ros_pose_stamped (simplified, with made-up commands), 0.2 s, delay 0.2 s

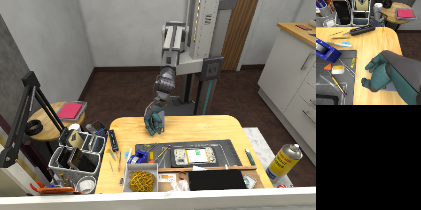R 365 646 31, -10 63 -77, 74 -47 -48, 25, tips 15 27 122, 21 67 123, 4 68 123, -12 67 119, -27 70 108. Camera 505 1200 683, -20 -74 -64, -96 27 0
pose: {position: {x: 0.3655, y: 0.6465, z: 0.0308}, orientation: {x: -0.852, y: -0.399, z: -0.093, w: 0.327}}
gripper: {position: 0.0255}
thumb: {thumb_x: 0.0148, thumb_y: 0.0272, thumb_z: 0.1220}
index: {index_x: 0.0214, index_y: 0.0672, index_z: 0.1231}
middle: {middle_x: 0.0037, middle_y: 0.0682, middle_z: 0.1227}
ring: {ring_x: -0.0123, ring_y: 0.0670, ring_z: 0.1189}
little: {little_x: -0.0274, little_y: 0.0698, little_z: 0.1080}

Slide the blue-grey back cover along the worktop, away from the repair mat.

pose: {position: {x: 0.3625, y: 0.6344, z: 0.0505}, orientation: {x: -0.849, y: -0.402, z: -0.079, w: 0.333}}
gripper: {position: 0.0254}
thumb: {thumb_x: 0.0150, thumb_y: 0.0270, thumb_z: 0.1220}
middle: {middle_x: 0.0037, middle_y: 0.0680, middle_z: 0.1226}
ring: {ring_x: -0.0123, ring_y: 0.0700, ring_z: 0.1199}
little: {little_x: -0.0274, little_y: 0.0698, little_z: 0.1070}
